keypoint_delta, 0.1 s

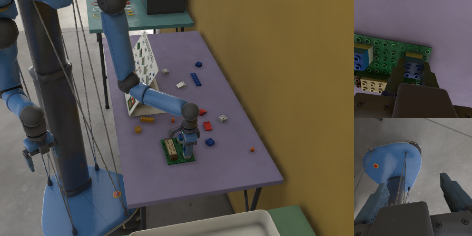R -460 1040 947, 0 100 0, -75 0 -66, 94. L 94 1164 1149, 1 100 0, 25 0 -97, 30. Base. Camera 1969, 3 65 76, 100 -4 0

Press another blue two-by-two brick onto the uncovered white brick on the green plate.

R501500500 L500502500503500488497501511 B500500500
